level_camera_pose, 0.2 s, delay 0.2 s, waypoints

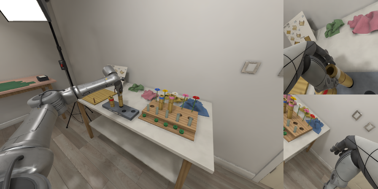R 484 151 107, 0 100 0, 36 0 93, 104, tips 9 -10 133, 25 112 135, 7 113 135, -11 113 131. L -190 359 731, 0 100 0, -5 0 -100, 30, tips 15 -26 134, 26 -73 135, 6 -73 135, -11 -46 60. Base. Head 21 27. Camera 522, 0 45 89, 100 0 0
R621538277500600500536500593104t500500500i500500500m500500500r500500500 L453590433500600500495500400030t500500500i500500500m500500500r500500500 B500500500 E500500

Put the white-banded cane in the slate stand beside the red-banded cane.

L453591433500600500495500400016t501482495i499509498m500506498r500501501 B500499500
